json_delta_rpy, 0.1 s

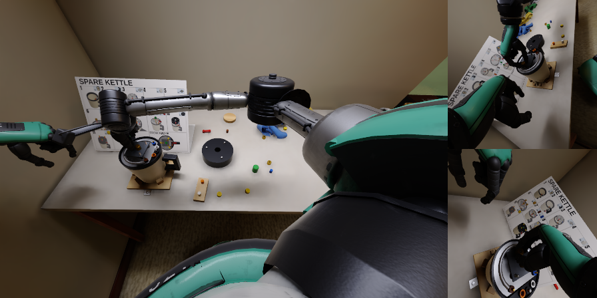R 529 35 168, 0 0 -100, 99 17 0, 8, tips 15 36 124, 24 59 125, 6 58 124, -10 40 62, -21 39 56. L 545 202 198, 1 0 -100, -16 99 0, 22, tips 15 -21 124, 15 -73 125, 6 -43 74, -10 -40 66, -21 -39 60. Base. Head -32 48. Camera 91 -42 567, 52 -35 -77, -53 -85 3

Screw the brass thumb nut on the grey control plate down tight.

{"right": {"grip": 0.00, "thumb": {"thumb_x": 0.5, "thumb_y": 2.5, "thumb_z": -2.0}, "middle": {"middle_x": 0.0, "middle_y": -1.0, "middle_z": -0.6}, "ring": {"ring_x": 0.1, "ring_y": 0.0, "ring_z": -1.7}}}
